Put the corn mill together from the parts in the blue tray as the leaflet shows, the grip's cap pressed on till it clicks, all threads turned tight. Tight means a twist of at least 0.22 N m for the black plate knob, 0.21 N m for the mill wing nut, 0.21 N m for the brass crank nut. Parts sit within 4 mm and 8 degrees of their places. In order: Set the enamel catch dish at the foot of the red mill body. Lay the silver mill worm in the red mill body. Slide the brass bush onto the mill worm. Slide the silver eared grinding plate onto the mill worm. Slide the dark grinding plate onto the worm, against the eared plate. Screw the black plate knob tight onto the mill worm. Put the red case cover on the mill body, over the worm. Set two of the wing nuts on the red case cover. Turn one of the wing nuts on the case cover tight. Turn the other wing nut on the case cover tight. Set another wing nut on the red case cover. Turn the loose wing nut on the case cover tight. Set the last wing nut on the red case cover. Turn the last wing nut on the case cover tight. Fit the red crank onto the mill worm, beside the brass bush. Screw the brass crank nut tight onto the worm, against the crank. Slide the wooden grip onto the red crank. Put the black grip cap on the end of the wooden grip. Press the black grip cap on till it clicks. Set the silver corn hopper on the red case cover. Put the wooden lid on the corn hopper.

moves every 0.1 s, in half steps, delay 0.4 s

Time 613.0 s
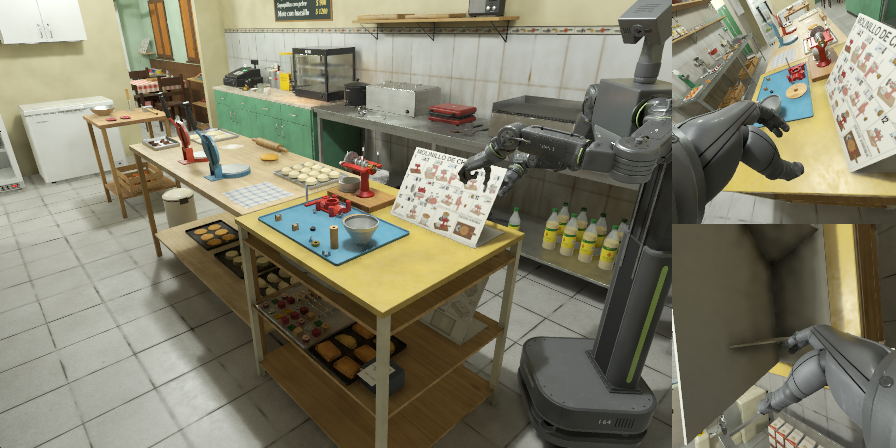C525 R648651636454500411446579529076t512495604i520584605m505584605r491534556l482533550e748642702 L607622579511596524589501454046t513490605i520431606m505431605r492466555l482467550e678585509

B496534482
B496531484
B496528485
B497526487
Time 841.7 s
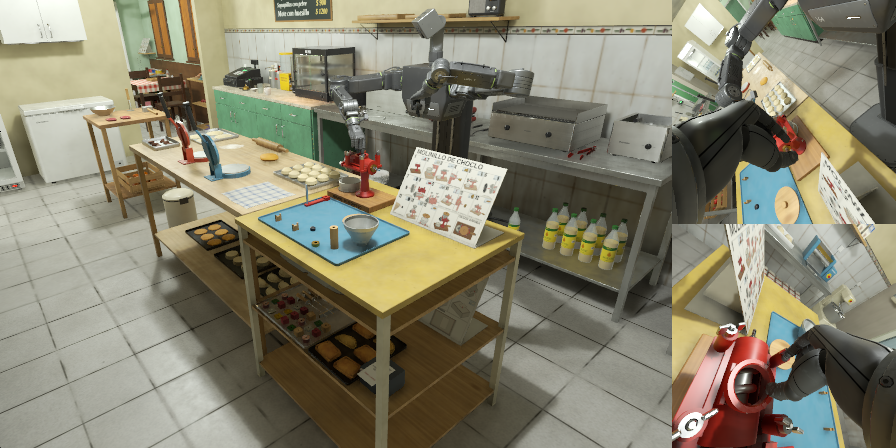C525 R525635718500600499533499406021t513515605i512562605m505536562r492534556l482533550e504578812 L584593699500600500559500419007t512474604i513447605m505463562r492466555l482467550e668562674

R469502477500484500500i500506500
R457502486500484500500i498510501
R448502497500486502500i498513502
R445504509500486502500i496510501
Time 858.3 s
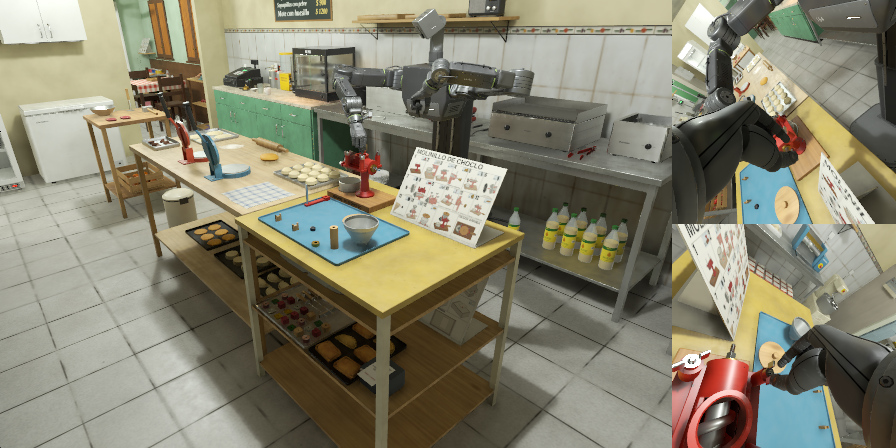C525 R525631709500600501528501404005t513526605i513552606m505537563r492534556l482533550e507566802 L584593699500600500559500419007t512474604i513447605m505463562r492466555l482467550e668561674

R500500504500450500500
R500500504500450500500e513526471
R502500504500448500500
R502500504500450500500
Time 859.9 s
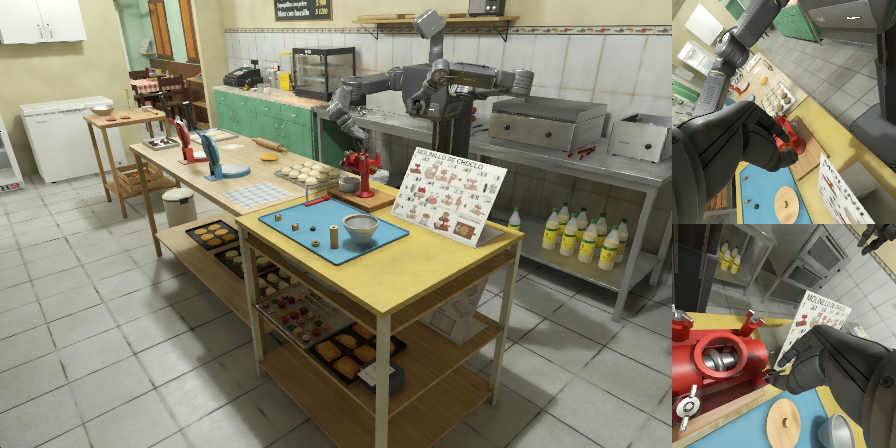C525 R525632709501600500598499483005t513526605i513552606m505537563r492534556l482533550e518576782 L584593699500600500559500419007t512474604i513447605m505463562r492466555l482467550e668562674

hold
hold
hold
hold
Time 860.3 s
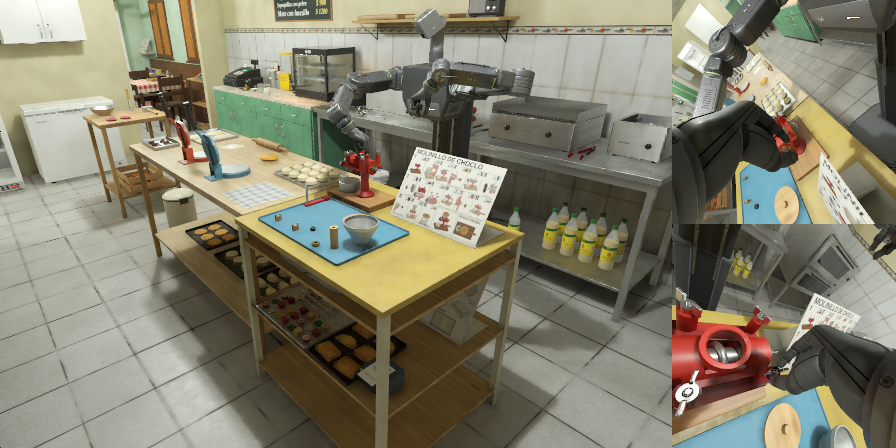C525 R525634709500600501599500489005t513526605i513552606m505537563r492534556l482533550e522572777 L584593699500600500559500419007t512474604i513447605m505463562r492466555l482467550e668561675

R502498504500522500500
R500500504500542500500e468494543
R500498504498558500500e453500560
R500498506498564500500
R500496504498568500500e457504564
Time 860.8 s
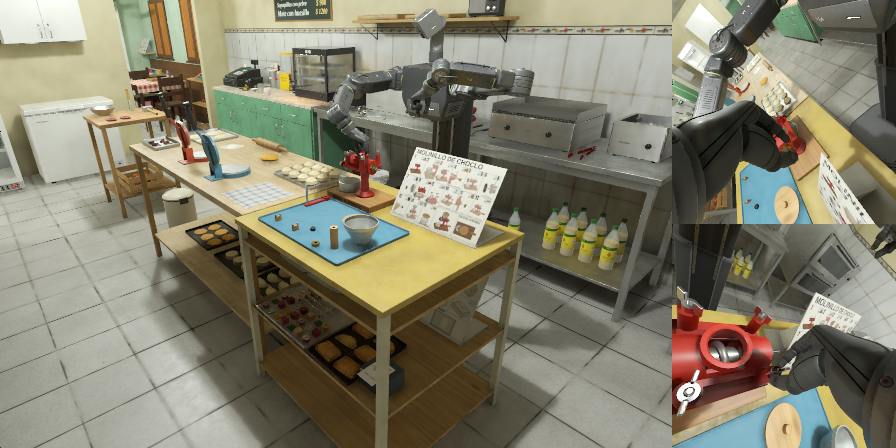C525 R525635709500600501599500489005t513526605i513552606m505537563r492534556l482533550e522572777 L584593699500600500559500419007t512474604i513447605m505463562r492466555l482467550e668561675

R500498502498568500500i500500499
R500498502498568498500
R500496502498568498500
R500496502498568498500
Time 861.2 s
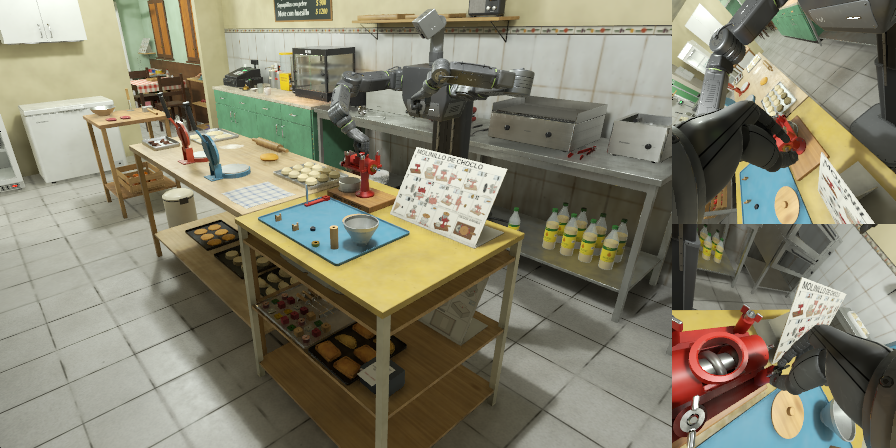C525 R525635709499600501591501458006t512526605i513553606m505537563r492534556l482533550e514571787 L584593699500600500559500419007t512474604i513447605m505463562r492466555l482467550e668561675

R500496502498566500500t501501499
R500496502498566500500i499498499
R500496502498566500500i499498500
R500496502498568500500t501502500i499499500
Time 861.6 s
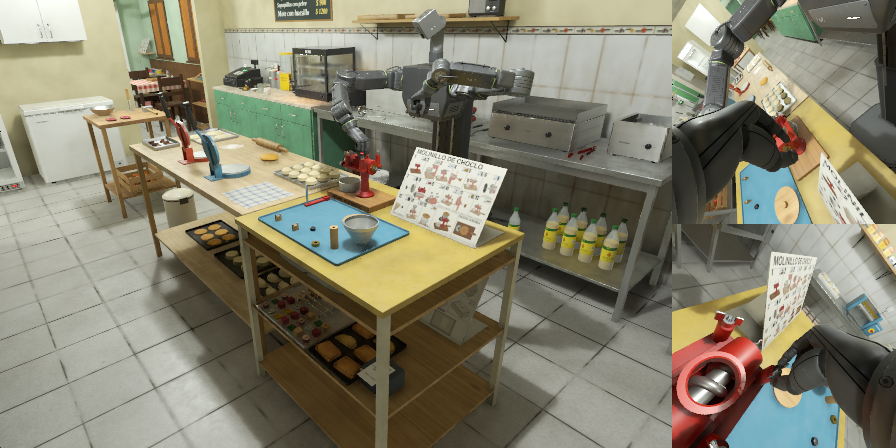C525 R525635709500600501571501430006t512526605i513553605m505537563r492534556l482533550e510569794 L584593699500600500559500419007t512474604i513447605m505463562r492466555l482467550e668561675

R500496502498566500500t501508498i500495498m500500499r500500499l500500499e552402460
R498496502498558500500t502513496i502490496m500500497r500500497l501500498
R498496502500550500500t503515495i502487495e569422449
R498496504500544500500t503515496m500500497l501501498e558444459
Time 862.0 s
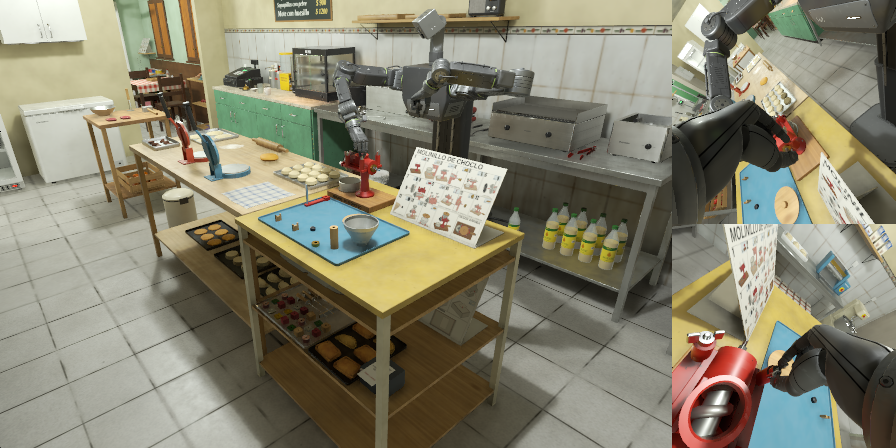C525 R525635709500600501540501408006t512526604i513552605m505537563r492534556l482532550e511559796 L584593699500600500559500419007t512474604i513447605m505463562r492466555l482467550e668561675

R498498506502546500500t504513496m500500497r500500498l501500498e531474479
R498498506500554500500r500500498e492510506
R498496506498554500500t506510497m500500497r500500498l500500498e469530519
R496496506496546502500t506507498i500491497r500500498l500500498e469534517
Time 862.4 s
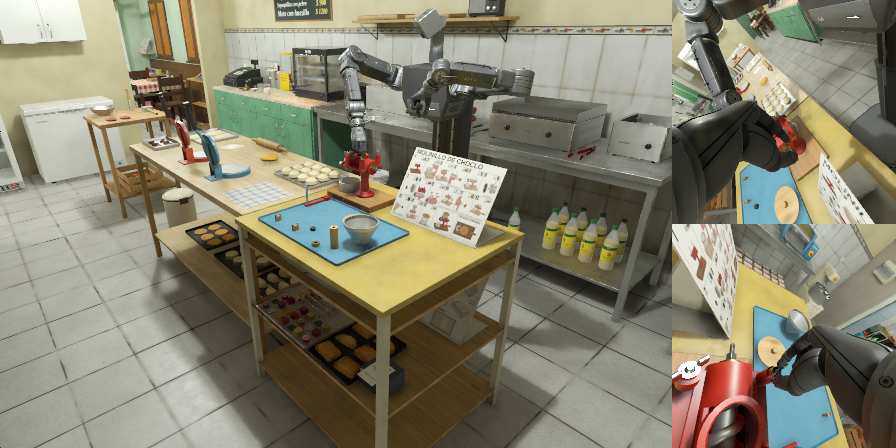C525 R525635708500600500506500400002t510529603i514550604m505537560r492534553l482533549e520543789 L584593699500600500559500419007t512474604i513447605m505463562r492466555l482467550e668561674

R494496504498534502500t507506499i500493498m500500498r500500498e477528511
R494494504498528502500t506504499i499494498m500500498r500500498l500500498
R494494506500526500500t506503500i499496499m500500498r500501498l500501499e488520503
R494496506500526500500t507501500i499497499r500501499
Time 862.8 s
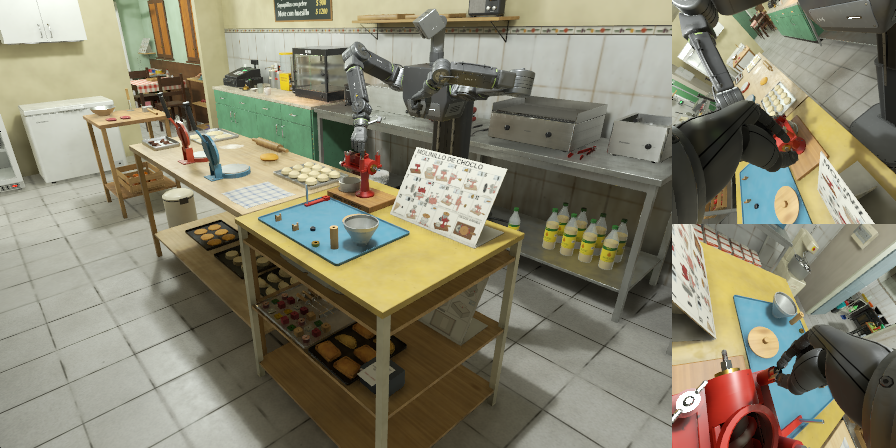C525 R526635709501600501476501403000t507532603i515550604m505537556r492534551l483533546e520543789 L584593699500600500559500419007t512474604i513447605m505463562r492466555l482467550e668561674

R494496506500526500500t507500501i499499500m500500501r500502500e492520500
R494496506500524500500m500500503r500501502l500500502
R494496508500524500500t507500501i498501500m500500504r500500503e492522500
R496496508500524502500l500500502e492522498
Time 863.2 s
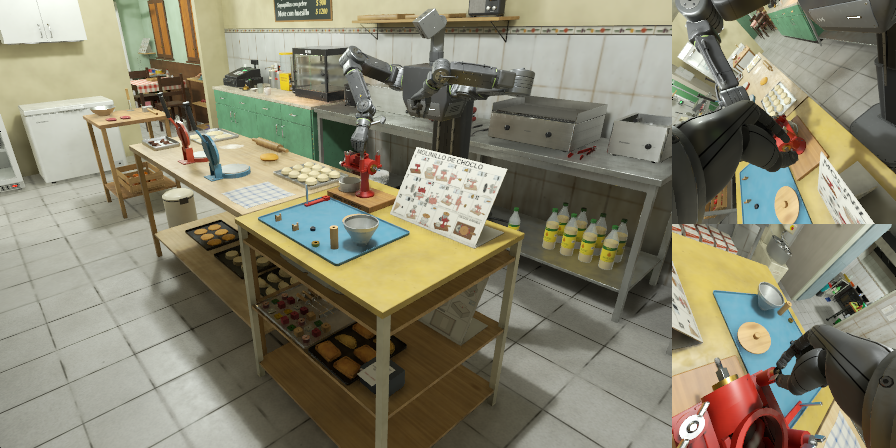C525 R526635708500600500461500408000t506530603i515549605m505537554r492534549l482533544e518547790 L585593699500600500559500419007t512474604i513447605m505463562r492466555l482467550e668561674

R494496508500526502500t508499501m500500503r500499502l500500502e492522498
R494496508500526502500i498501500r500500502e494522496
R494496508500526500500m500500502e496522494
R494496508500526500500i498502500l500500501e498518494
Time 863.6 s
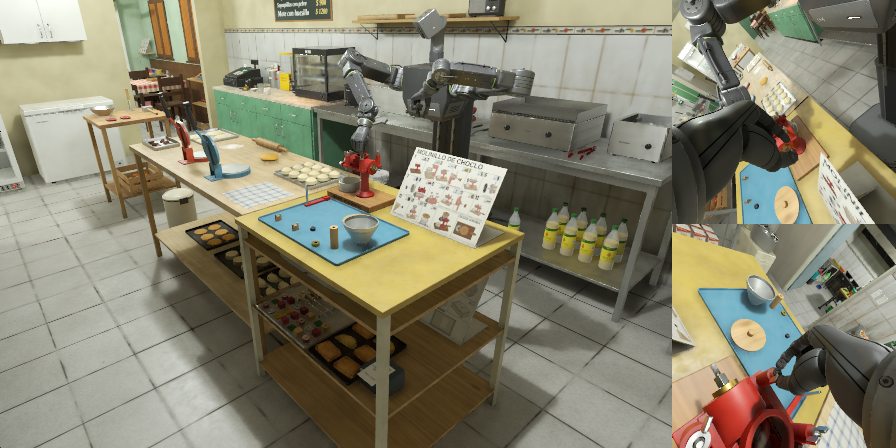C525 R526635708501600500452500413001t505529603i515549605m505537557r492535550l482534546e517549790 L584593699500600500559500419007t512474604i513447605m505463562r492466555l482467550e668561674

R500498506500500500500r500500501e502502496
Rm500500501
R500498506t509500501
hold
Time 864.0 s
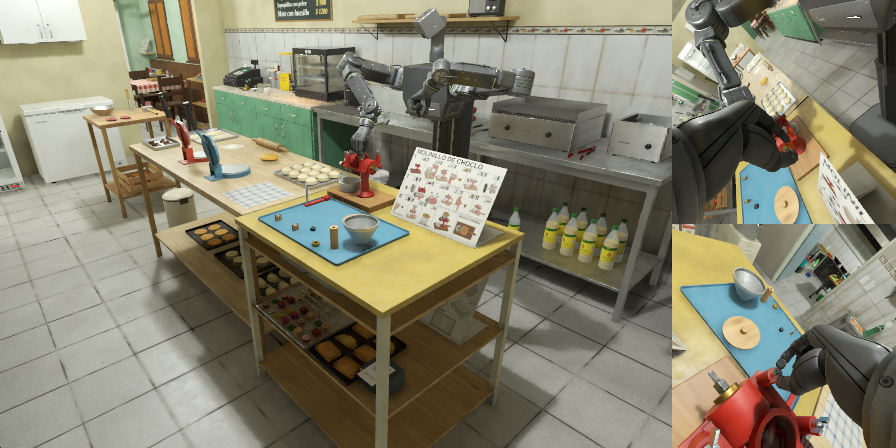C525 R526635708501600500441500420002t505528604i515549605m505537560r492534553l482534547e516552790 L584593699500600500559500419007t512474604i513447605m505463562r492466555l482467550e668561674

hold
hold
Rl501499501
hold
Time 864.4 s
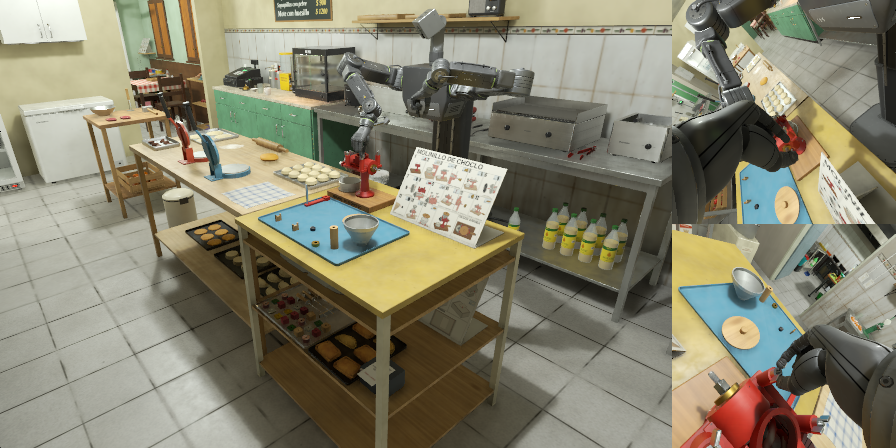C525 R526635708501600499441500419002t505529604i515550605m505537561r492534554l482534548e516552789 L584593699500600500559500419007t512474604i513447605m505463562r492466555l482467550e668561674

hold
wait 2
R498498504500518500500e498514494
R498498504500532500500e496530490
R496498504500544500500e499538484
